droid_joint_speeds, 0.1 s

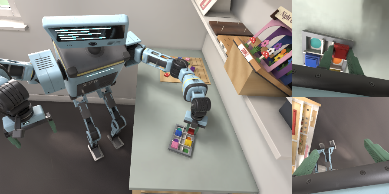R joints 12 130 34 98 128 -90 28, 466 -372 271, 0 0 -100, 0 -100 0, 110. L joints 118 34 -83 62 -96 92 -27, 657 299 37, 0 0 -100, 82 58 0, 33. Torso joints 321. Base. Camera 982 -276 856, -57 43 -70, 56 83 5

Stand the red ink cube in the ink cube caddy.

[0.00, 0.00, 0.00, 0.00, 0.00, 0.00, 0.00, 0.00, 0.00, 0.00, 0.00, 0.00, 0.00, 0.00, 0.00, 0.55, 0.000, 0.000, 0.000, 0.00]
